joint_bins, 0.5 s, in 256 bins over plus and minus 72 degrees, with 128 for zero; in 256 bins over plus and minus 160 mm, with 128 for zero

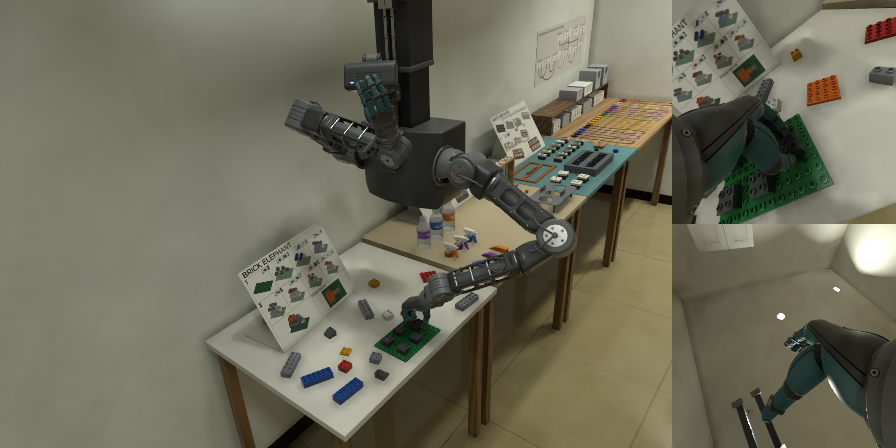R joints 127 -7 -97 93 -25 -96 -31, 396 159 1603, 11 -41 91, 63 73 25, 96, tips 15 -12 123, 21 106 124, 4 106 125, -13 107 122. L joints 8 69 -59 125 72 -39 -50, 238 178 785, -3 -1 -100, -2 100 -1, 26, tips 16 -26 124, 23 -66 125, 6 -67 125, -10 -43 56. Torso joints 401. Base. Camera 1350 999 1862, -62 -65 -44, -68 73 -11

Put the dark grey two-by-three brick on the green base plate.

128 128 128 128 128 128 128 255 128 128 128 128 128 128 128 128 128 128 128 128 129 132 130 134 129 126 131 105 126 160 137 130 107 132 128 109 132 128 129 130 128 128 128 128
